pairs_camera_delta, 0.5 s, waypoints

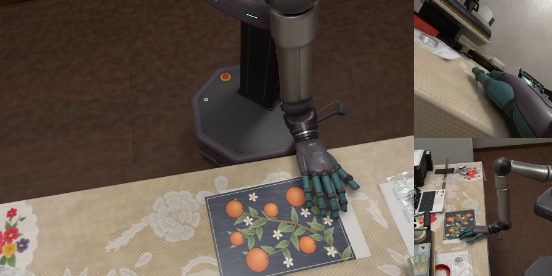R 284 134 823, 21 89 40, 7 39 -92, 16, tips 69 88 87, 30 114 118, 7 124 124, -18 118 118, -41 99 103. Camera 1530, -8 -49 -87

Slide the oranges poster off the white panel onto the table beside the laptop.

position x=-21 y=+3 z=+7 rotation rx=+2.2 ry=-2.1 rz=+2.2 grip=-16 index index_x=-1 index_y=-3 index_z=+1 middle middle_x=-3 middle_y=-15 middle_z=+5 ring ring_x=-3 ring_y=-16 ring_z=+6 little little_x=-2 little_y=-7 little_z=+3
